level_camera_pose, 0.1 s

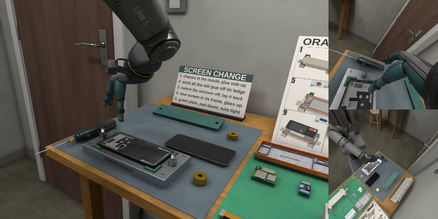R -117 195 530, -23 97 0, -51 -12 85, 78, tips 13 -6 104, 20 83 106, 5 85 105. Base. Camera 286, 1 34 94, 100 -2 0
R471549382477597500449488585078t500500500i500500500m500500500 B500500500

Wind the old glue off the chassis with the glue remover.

R465551385471594484439494579069t500507500i500495499m500491500
